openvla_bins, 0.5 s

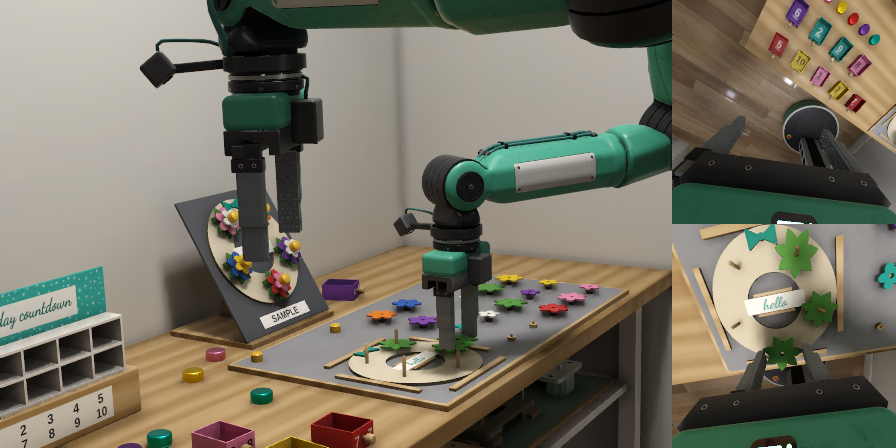R 167 150 1468, 4 98 18, 57 -17 80, 53. L -53 7 928, 4 98 18, 19 -19 96, 110. Base. Camera 483, -4 -98 -18

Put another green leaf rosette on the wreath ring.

129 144 132 128 128 128 114 128 128 128 128 128 128 255 128 128 128
